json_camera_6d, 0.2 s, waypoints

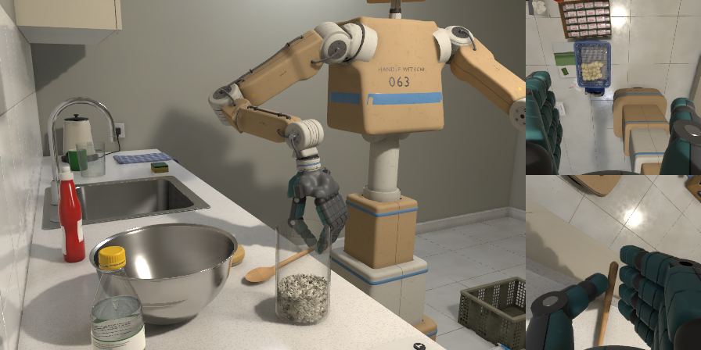R 142 161 1103, 15 98 14, 85 -6 -53, 14, tips 0 -21 179, 43 19 183, 14 19 183, -14 19 183, -43 19 183. L 913 97 1034, 0 97 22, -90 10 -41, 156, tips 0 97 180, 43 -93 183, 14 -93 183, -14 -93 183, -43 -93 183. Camera 425, 0 -98 -22
{"right": {"position": [0.142, 0.161, 1.103], "rotation": [0.509, -0.194, 0.838, 0.847, -0.057, -0.528], "gripper": 0.014, "thumb": [0.000, -0.021, 0.179], "index": [0.043, 0.019, 0.183], "middle": [0.014, 0.019, 0.183], "ring": [-0.014, 0.019, 0.183], "little": [-0.043, 0.019, 0.183]}, "left": {"position": [0.913, 0.097, 1.034], "rotation": [0.426, 0.200, -0.882, -0.905, 0.097, -0.414], "gripper": 0.156, "thumb": [0.000, 0.097, 0.180], "index": [0.043, -0.093, 0.183], "middle": [0.014, -0.093, 0.183], "ring": [-0.014, -0.093, 0.183], "little": [-0.043, -0.093, 0.183]}}

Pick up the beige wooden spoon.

{"right": {"position": [0.158, 0.166, 1.094], "rotation": [0.607, -0.177, 0.775, 0.760, -0.156, -0.631], "gripper": 0.017, "thumb": [0.000, -0.023, 0.180], "index": [0.043, 0.020, 0.184], "middle": [0.014, 0.020, 0.184], "ring": [-0.014, 0.020, 0.184], "little": [-0.043, 0.020, 0.184]}, "left": {"position": [0.912, 0.097, 1.035], "rotation": [0.426, 0.199, -0.883, -0.905, 0.096, -0.415], "gripper": 0.156, "thumb": [0.000, 0.097, 0.180], "index": [0.043, -0.093, 0.183], "middle": [0.014, -0.093, 0.183], "ring": [-0.014, -0.093, 0.183], "little": [-0.043, -0.093, 0.183]}}
